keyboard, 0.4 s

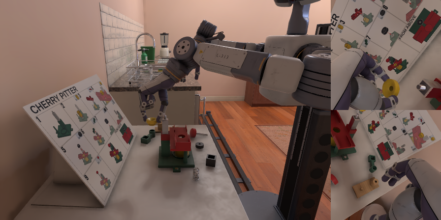R 104 169 910, 0 100 0, -82 0 -57, 62, tips 15 8 125, 24 85 126, 6 86 125, -10 40 66, -21 39 59. L -46 235 601, -8 96 -25, 96 1 -28, 16, tips 15 -24 124, 15 -66 125, 6 -44 65, -9 -41 57, -21 -40 52. Camera 402, 0 33 94, 100 1 0

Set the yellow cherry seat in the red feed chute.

R> x1 L> d69 r31 w31 k9 e6 j3 x15 middle 0 -2 -1 ring -1 -1 0 little 0 -1 -1
